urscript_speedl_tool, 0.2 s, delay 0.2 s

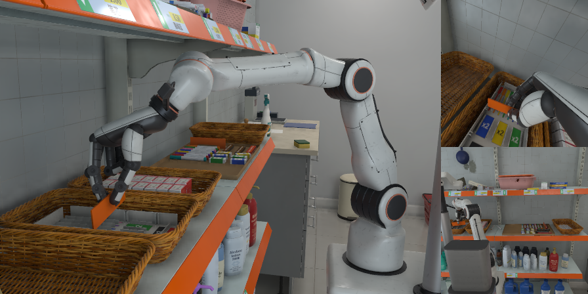R -217 266 841, -10 96 -26, -98 -5 19, 0, tips 21 57 176, 34 76 178, 9 76 178, -14 61 79, -31 60 72. Base. Camera 357, 0 19 98, 100 -1 0

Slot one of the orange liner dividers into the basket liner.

speedl(in_tool([-0.006, -0.017, 0.020, 0.00, 0.04, 0.00]), a=5)
rq_move(255)
set_thumb([0.000, 0.000, 0.000])
set_index([0.000, 0.000, 0.000])
set_middle([0.000, 0.000, 0.000])
set_ring([0.000, 0.000, 0.000])
set_little([0.000, 0.000, 0.000])
set_base([0.000, 0.000, 0.00])
